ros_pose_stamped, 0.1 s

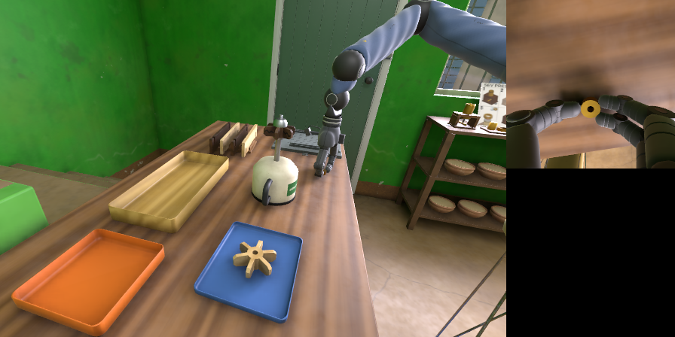R 628 -287 5, 0 1 -100, -14 -99 -1, 24, tips 0 -27 159, 15 21 160, -15 19 160. Camera 584 529 394, 32 -84 -45, -92 -38 5
pose: {position: {x: 0.6277, y: -0.2870, z: 0.0050}, orientation: {x: -0.998, y: 0.068, z: 0.003, w: 0.003}}
gripper: {position: 0.0245}
thumb: {thumb_x: 0.0000, thumb_y: -0.0270, thumb_z: 0.1586}
index: {index_x: 0.0152, index_y: 0.0212, index_z: 0.1596}
middle: {middle_x: -0.0152, middle_y: 0.0188, middle_z: 0.1600}

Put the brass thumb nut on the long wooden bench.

pose: {position: {x: 0.6278, y: -0.2872, z: 0.0051}, orientation: {x: -0.998, y: 0.068, z: 0.003, w: 0.003}}
gripper: {position: 0.0396}
thumb: {thumb_x: 0.0000, thumb_y: -0.0329, thumb_z: 0.1586}
index: {index_x: 0.0152, index_y: 0.0302, index_z: 0.1595}
middle: {middle_x: -0.0152, middle_y: 0.0308, middle_z: 0.1600}
